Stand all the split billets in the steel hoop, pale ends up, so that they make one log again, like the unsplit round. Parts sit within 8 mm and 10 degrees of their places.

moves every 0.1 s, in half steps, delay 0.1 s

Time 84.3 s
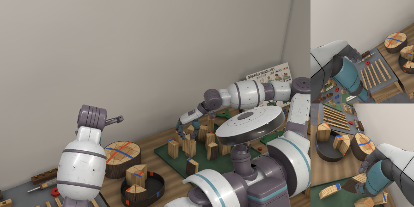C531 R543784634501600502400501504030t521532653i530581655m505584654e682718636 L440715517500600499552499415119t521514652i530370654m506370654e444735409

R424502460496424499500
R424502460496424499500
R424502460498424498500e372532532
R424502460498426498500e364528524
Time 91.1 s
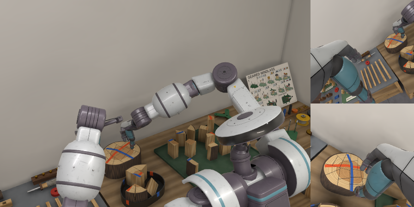C531 R467788632500600502451498587051t521522653i529594654m506594654e587692625 L440716517501600499552499415119t521514652i530370654m506370654e444735408

R530474515e537488509
R509492506e514494502
hold
hold
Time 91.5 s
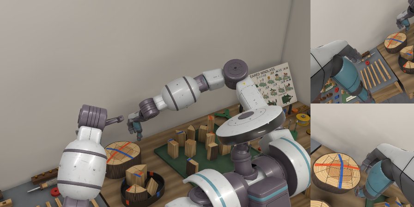C531 R475781636499600502451498587051t521522653i529594654m506594654e597690629 L441715517500600499552499415119t521514652i530370654m506370654e444735408

hold
R502498500
hold
R502498500
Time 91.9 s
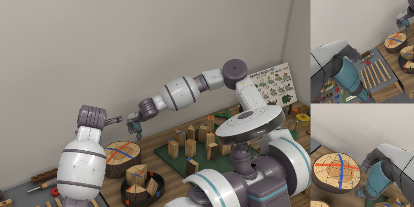C531 R475781636500600502451498587051t521522653i529594654m506594654e596690628 L440715517500600499552499415119t521514652i530370654m506370654e444735408

hold
hold
hold
R467504504500484500500t500497500i500503500m500502500
